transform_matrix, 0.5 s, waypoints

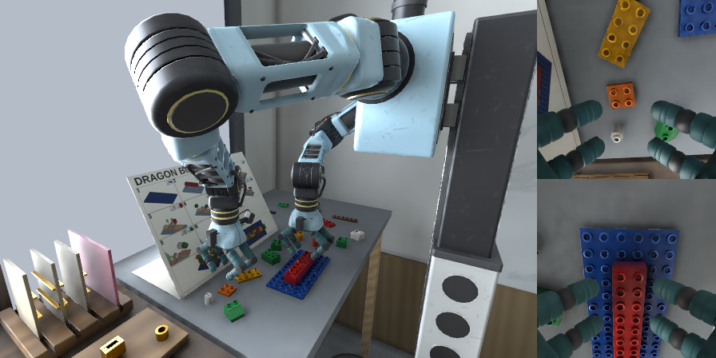R 227 79 32, -2 0 -100, -100 -6 2, 41, tips 19 -29 113, 19 28 113, -19 28 113, -19 -29 113. L 329 279 51, 1 0 -100, -100 8 0, 37, tips 19 26 111, 19 -26 111, -19 -26 111, -19 26 111. Base. Camera -45 688 421, 52 -81 -26, -84 -54 0
right matrix: 0.062 -0.998 -0.023 0.227 -0.998 -0.062 0.001 0.079 -0.003 0.023 -1.000 0.032; gripper: 0.041; thumb: 0.019 -0.029 0.113; index: 0.019 0.028 0.113; middle: -0.019 0.028 0.113; ring: -0.019 -0.029 0.113
left matrix: -0.082 -0.997 0.005 0.329 -0.997 0.082 0.004 0.279 -0.004 -0.005 -1.000 0.051; gripper: 0.037; thumb: 0.019 0.026 0.111; index: 0.019 -0.026 0.111; middle: -0.019 -0.026 0.111; ring: -0.019 0.026 0.111
base: 0.000 0.000 0.000

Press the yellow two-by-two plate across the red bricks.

right matrix: 0.561 -0.827 -0.011 0.306 -0.827 -0.561 0.001 -0.086 -0.008 0.009 -1.000 0.046; index: 0.019 0.029 0.113; middle: -0.019 0.029 0.113; ring: -0.019 -0.028 0.112
left matrix: -0.090 -0.996 0.002 0.308 -0.996 0.090 0.004 0.129 -0.004 -0.002 -1.000 0.047; thumb: 0.019 0.027 0.111; index: 0.019 -0.027 0.111; middle: -0.019 -0.027 0.111; ring: -0.019 0.027 0.111
